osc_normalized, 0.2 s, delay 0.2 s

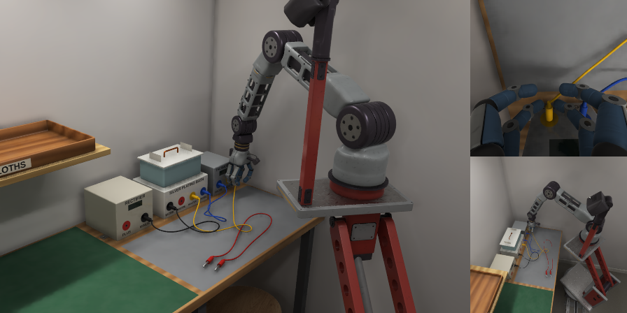R 722 220 48, 5 4 -100, -62 78 0, 30, tips 18 -23 131, 18 23 131, -18 15 146, -18 -16 147. Base. Camera -1076 689 861, 91 -23 -35, -23 -97 5

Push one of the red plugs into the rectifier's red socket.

[-0.189, 0.000, 0.115, -0.013, 0.028, 0.048, 0.53, 0.000, 0.000, 0.000, 0.000, 0.000, 0.000, 0.000, 0.000, 0.000, 0.000, 0.006, 0.002, 0.000, 0.000, 0.000]
